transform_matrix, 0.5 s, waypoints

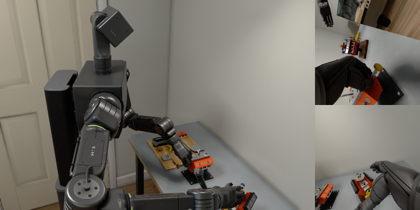R 449 -327 274, 1 81 -58, 100 -1 1, 81, tips 12 -21 97, 17 101 98, 3 101 98, -11 101 96, -23 96 79. L 396 34 93, 43 18 -88, -39 92 0, 5, tips 12 -30 105, 21 -48 106, 5 -46 105, -9 -36 48, -18 -35 43. Base. Camera 206 -1035 940, 4 89 -45, 100 -4 2
right matrix: 0.001 1.000 0.015 0.449 0.582 -0.013 0.813 -0.327 0.813 0.008 -0.582 0.274; gripper: 0.081; thumb: 0.012 -0.021 0.097; index: 0.017 0.101 0.098; middle: 0.003 0.101 0.098; ring: -0.011 0.101 0.096; little: -0.023 0.096 0.079
left matrix: -0.812 -0.391 0.433 0.396 -0.346 0.921 0.181 0.034 -0.469 -0.003 -0.883 0.093; gripper: 0.005; thumb: 0.012 -0.030 0.105; index: 0.021 -0.048 0.106; middle: 0.005 -0.046 0.105; ring: -0.009 -0.036 0.048; little: -0.018 -0.035 0.043
base: 0.000 0.000 0.000

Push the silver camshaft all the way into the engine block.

right thumb: 0.012 -0.021 0.098; index: 0.017 0.100 0.098; middle: 0.003 0.100 0.099; ring: -0.011 0.101 0.095; little: -0.024 0.098 0.078
left matrix: -0.812 -0.390 0.434 0.373 -0.346 0.921 0.180 0.024 -0.469 -0.004 -0.883 0.115; gripper: 0.000; thumb: 0.013 -0.033 0.105; index: 0.020 -0.042 0.105; middle: 0.005 -0.044 0.105; ring: -0.009 -0.034 0.055; little: -0.018 -0.033 0.050
